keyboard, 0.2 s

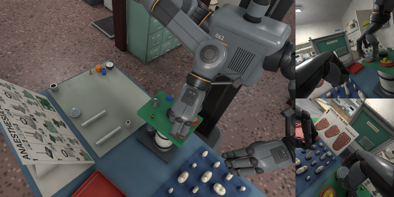R 141 480 287, 1 100 0, -55 1 -84, 34, tips 17 22 123, 26 72 124, 6 73 124, -13 41 58. L 260 487 201, -55 82 15, 77 44 46, 0, tips 15 -38 123, 24 -49 124, 6 -50 124, -13 -51 121. Base. Camera 723, 6 77 63, 100 -7 0

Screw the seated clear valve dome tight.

R> a1 r1 e22 x14
